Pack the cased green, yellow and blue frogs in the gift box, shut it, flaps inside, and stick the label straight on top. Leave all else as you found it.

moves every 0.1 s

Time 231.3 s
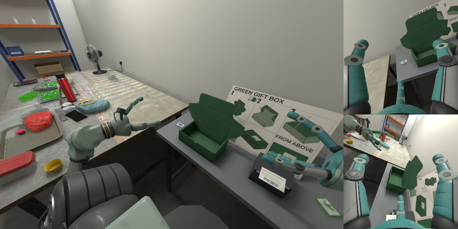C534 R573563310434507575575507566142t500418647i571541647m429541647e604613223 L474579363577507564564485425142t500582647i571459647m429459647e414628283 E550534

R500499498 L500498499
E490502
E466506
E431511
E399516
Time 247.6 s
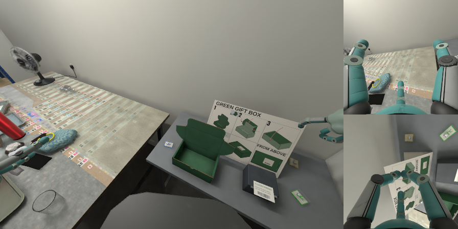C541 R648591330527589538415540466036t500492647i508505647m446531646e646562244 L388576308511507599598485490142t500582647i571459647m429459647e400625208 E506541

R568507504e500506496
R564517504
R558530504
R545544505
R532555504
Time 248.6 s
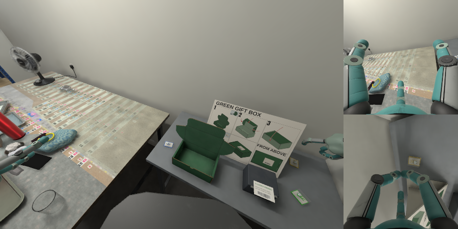C541 R677630335527589537415540466036t500492647i508505647m446531646e643575244 L388576308511507599598485490142t500582647i571459647m429459647e400625208 E506541

R496562504
R494552504
R494541503
R495525502
hold
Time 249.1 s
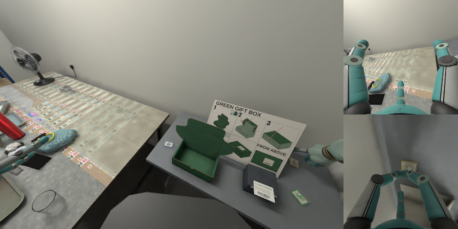C541 R675648336527589538415540466036t500492647i508505647m446531646e640585247 L388576308511507599598485490142t500582647i571459647m429459647e400625208 E506541

hold
R499499499
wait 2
R506509495501500500500
R513520491
R514530492
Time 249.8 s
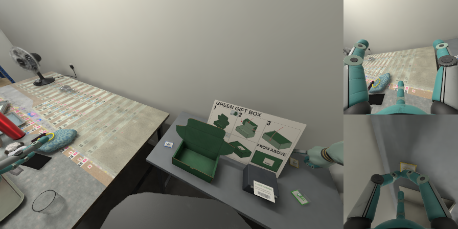C541 R677652336527588538415541467036t500492647i508505647m446531646e639587247 L388576308511507599598485490142t500582647i571459647m429459647e400625208 E506541

R511534497
R506531502
R504524503
R501513502
hold
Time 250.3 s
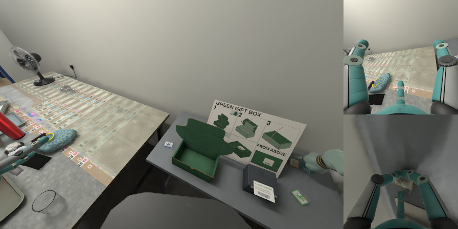C541 R680664335527588538415540466036t500492647i508505647m446531646e635593251 L388576308511507599598485490142t500582647i571459647m429459647e400625208 E506541

hold
hold
hold
hold
Rm516490500
hold
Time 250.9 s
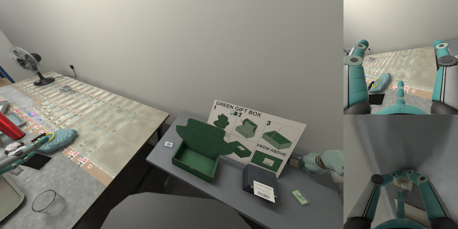C541 R680664336527588538415541467030t500492647i508505647m454526647e635593252 L388576308511507599598485490142t500582647i571459647m429459647e400625208 E506541

hold
Rm509495500
Ri498500499m512494499
Ri497500498m516492498
Rt500502499i496500497m518490497
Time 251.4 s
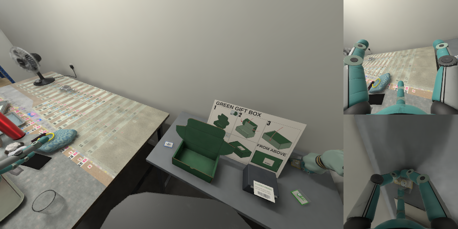C541 R680664336527588538415541467027t500491647i509503647m460524647e635593252 L388576308511507599598485490142t500582647i571459647m429459647e400625208 E506541

Rt500504499i494501497m520488496
R500499499t500505498i492502496m520487495
Rt500507497i491504497
hold
hold
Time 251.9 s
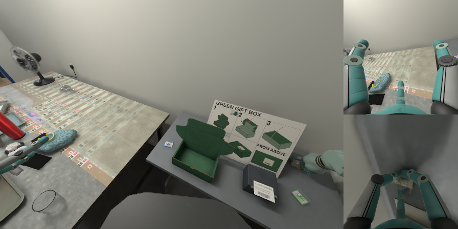C541 R680664336527588538415541467026t500492647i508504646m460523647e635593252 L388576308511507599598485490142t500582647i571459647m429459647e400625208 E506541

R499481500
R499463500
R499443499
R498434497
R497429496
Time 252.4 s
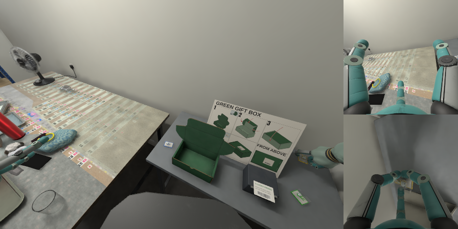C541 R680647336527588539415541467026t500492647i508504646m460523647e639586248 L388576308511507599598485490142t500582647i571459647m429459647e400625208 E506541

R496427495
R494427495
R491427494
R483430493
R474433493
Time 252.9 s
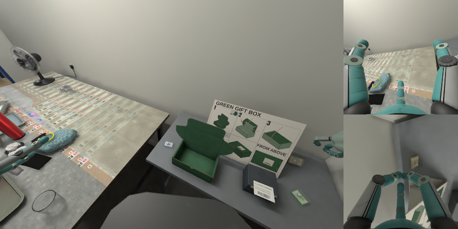C541 R676618334527588539415541467010t500496645i504508646m478512643e644572243 L388576308511507599598485490142t500582647i571459647m429459647e400625208 E506541

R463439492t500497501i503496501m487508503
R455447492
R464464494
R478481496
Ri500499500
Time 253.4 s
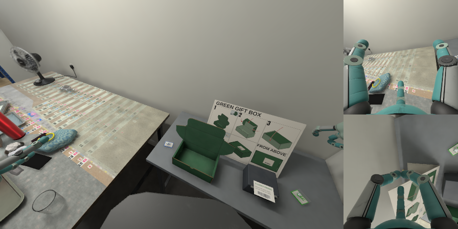C541 R664602332528588539415541467023t500492647i507505647m463521647e646565240 L388576308511507599598485490142t500582647i571459647m429459647e400625208 E506541

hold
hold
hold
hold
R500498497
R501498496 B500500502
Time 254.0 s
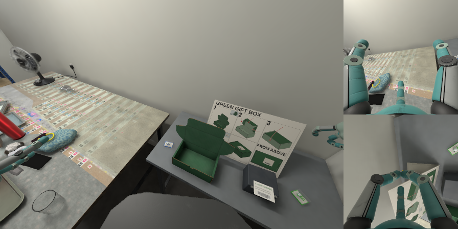C541 R664602331527588538415541467024t500492647i507505647m463521647e646565240 L388576308511507599598485490142t500582647i571459647m429459647e400625208 E506541

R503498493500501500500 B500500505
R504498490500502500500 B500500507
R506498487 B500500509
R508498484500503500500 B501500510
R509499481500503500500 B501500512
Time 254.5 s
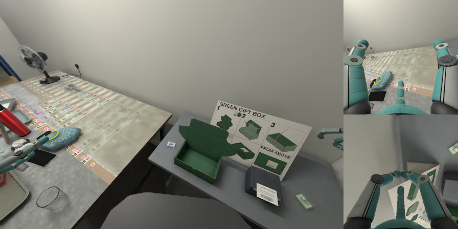C541 R666602327528588538414541469024t500492647i507505647m463521647e647562236 L388576308511507599598485490142t500582647i571459647m429459647e400625208 E506541

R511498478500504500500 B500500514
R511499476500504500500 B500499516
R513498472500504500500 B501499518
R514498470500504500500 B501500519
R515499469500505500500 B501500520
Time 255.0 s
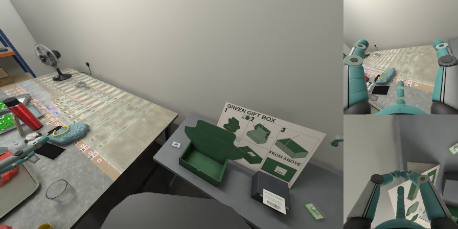C541 R672602317530588536412541474024t500492647i507505647m463521647e647551226 L388576308511507599598485490142t500582647i571459647m429459647e400625209 E506541

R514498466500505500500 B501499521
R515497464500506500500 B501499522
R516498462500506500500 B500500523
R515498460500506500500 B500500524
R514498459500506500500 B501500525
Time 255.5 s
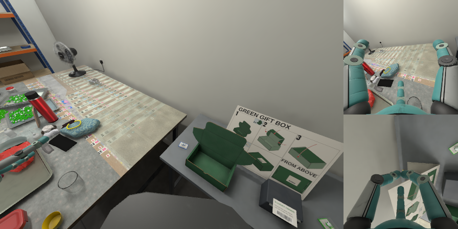C541 R678602302533588533411541481024t500492647i507505647m463521647e645536215 L388576308511507599598485490142t500582647i571459647m429459647e400625209 E506541

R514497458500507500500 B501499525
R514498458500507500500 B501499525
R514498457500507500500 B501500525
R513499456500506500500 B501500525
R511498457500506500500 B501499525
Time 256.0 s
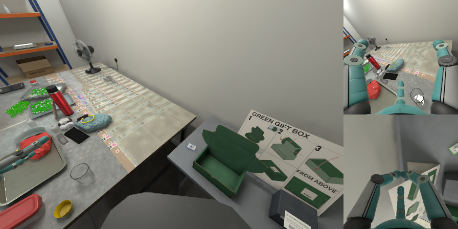C541 R685602285536588530409541490024t500492647i507505647m463521647e640526205 L388576308511507599598485490142t500582647i571459647m429459647e400625209 E506541

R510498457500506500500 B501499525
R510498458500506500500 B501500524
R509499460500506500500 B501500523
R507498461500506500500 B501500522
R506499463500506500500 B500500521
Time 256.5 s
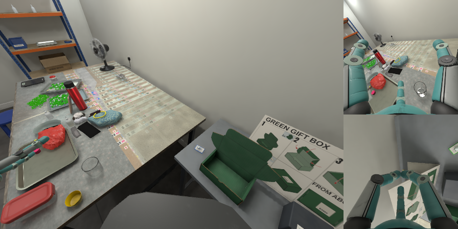C541 R689602269539588527409541497024t500492647i507505647m463521647e635520197 L388576308511507599598485490142t500582647i571459647m429459647e400625209 E506541

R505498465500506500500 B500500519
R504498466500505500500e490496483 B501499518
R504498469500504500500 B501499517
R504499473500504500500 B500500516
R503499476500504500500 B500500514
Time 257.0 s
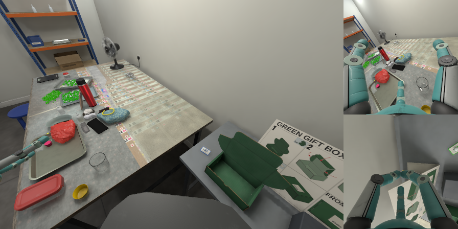C541 R691602256540588525409541504024t500492647i507505647m463521647e631517191 L388576308511507599598485490142t500582647i571459647m429459647e399625209 E506541

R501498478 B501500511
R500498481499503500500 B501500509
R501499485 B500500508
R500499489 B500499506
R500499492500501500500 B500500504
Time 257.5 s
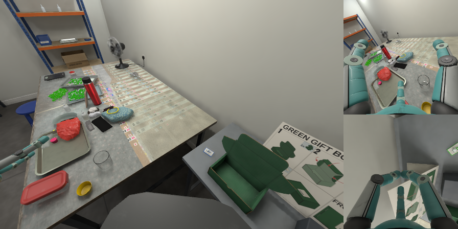C541 R692602249541588523409541506024t500492647i507505647m463521647e629516188 L388576308511507599598485490142t500582647i571459647m429459647e400625209 E506541

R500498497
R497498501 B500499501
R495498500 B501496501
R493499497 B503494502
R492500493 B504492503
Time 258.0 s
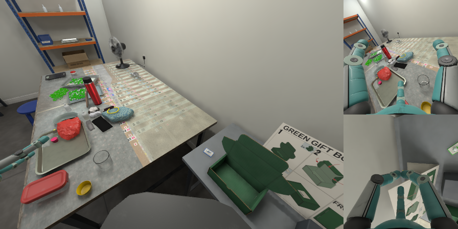C541 R691601249541588523409541507024t500492647i507505647m463521647e628516188 L388576308511507599598485490142t500582647i571459647m429459647e400625209 E506541

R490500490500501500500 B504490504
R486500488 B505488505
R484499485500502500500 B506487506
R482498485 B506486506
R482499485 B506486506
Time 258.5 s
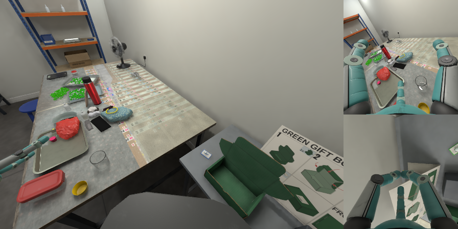C541 R685602243542588522409541509024t500492647i507505647m463521647e623513184 L388576308511507599598485490142t500582647i571459647m429459647e399625209 E506541

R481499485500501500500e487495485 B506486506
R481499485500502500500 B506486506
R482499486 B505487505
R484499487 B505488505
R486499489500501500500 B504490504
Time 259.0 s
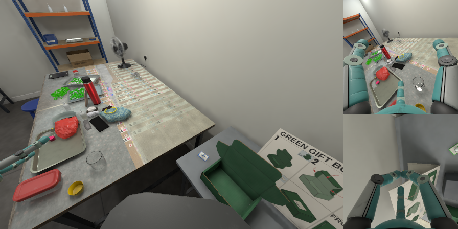C541 R678602238542588521409541510024t500492647i507505647m463521647e618511178 L388576308511507599598485490142t500582647i571459647m429459647e399625209 E506541

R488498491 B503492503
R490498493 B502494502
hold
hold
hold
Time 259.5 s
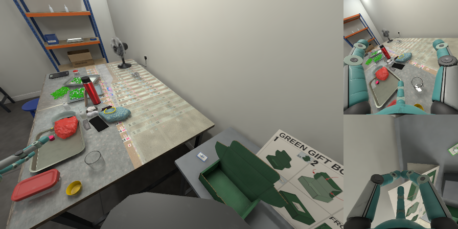C541 R675602235543588521410541511024t500492647i507505647m463521647e616510176 L388576308511507599598485490142t500582647i571459647m429459647e400625209 E506541

hold
hold
hold
R511497508502506504500t500504500i496497500m504498500
R522495517505512508500
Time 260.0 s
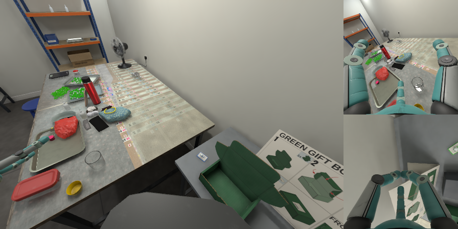C541 R677602236542589521409539514021t500493647i506505648m464521647e617510177 L388576308511507599598485490142t500582647i571459647m429459647e400625209 E506541

R534493527507519512500m504497500
R540492532509522514500m504497500
R540494533510524515500m504497500
R537498530511524515500m505498500
R529508522512524514500m505498500
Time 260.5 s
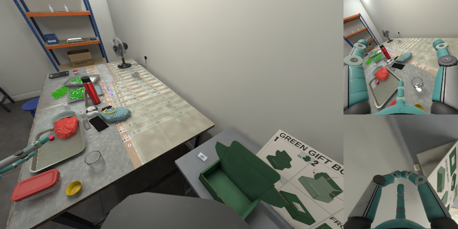C541 R692600248529593521413517546016t500493648i506505648m471517647e628513190 L388576308511507599598485490142t500582647i571459647m429459647e400625208 E506541

R520518514513524513500m505498500
R511529505513524512500m504497500
R506536500514525511500m504497500
R502540497514525511500m504497500
R501542496515525511500m505497500
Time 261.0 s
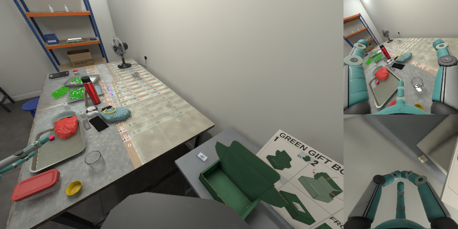C541 R696614251522593530433492574011t500493648i506505648m477513647e635524194 L388576308511507599598485490142t500582647i571459647m429459647e400625208 E506541

R501542495515524511500m505498500
R501542495515524510500m505498500
R501542496514524510500m505497500
R500542497514524511500m505497500e505538493
R500540501514523513500m505497500e504544492
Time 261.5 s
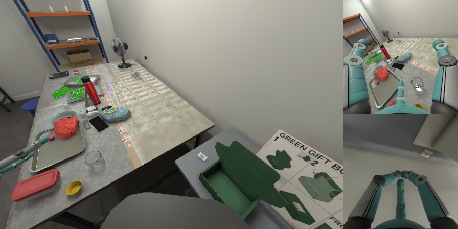C541 R697630250520589541461469587006t500493648i506505648m484510647e638537192 L388576308511507599598485490142t500582647i571459647m429459647e400625209 E506541

R499538505515522515500m505497500e502549491
R498535512515519517500m505497500e502553496 Le500499500
R497532518515517519500t500502499i498498499m505497500e501554501
R497528522515515520500m505497500e500555505
R497525522515514519500m505497500e500554508
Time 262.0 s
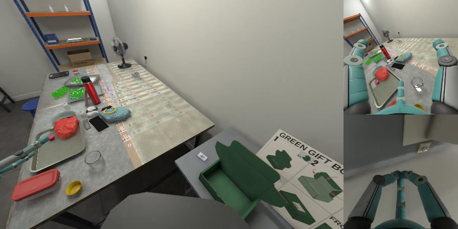C541 R696646256510582556499444583001t500493648i506505648m491505647e638558191 L388576308511507599598485490142t500582647i571459647m429459647e400625209 E506541

R497520519513511516500i498498498m506497499e499546509
R497515515510508512500t500504497i495496496m504497497e497532508
R497508509t500506497i494495496m505497496e499519506
Ri493495496
hold
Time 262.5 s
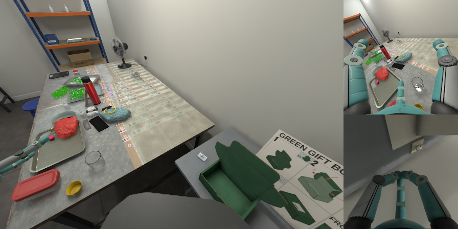C541 R695651261505577564515436575000t500494647i505505648m492504647e638571194 L388576308511507599598485490142t500582647i571459647m429459647e400625208 E506541

hold
Ri494496496
hold
R499499503501502503500t500504497
R497502507503505507500e498511503
R494504512505508512500e498518506
R492507515506510516500i495496497e497523508
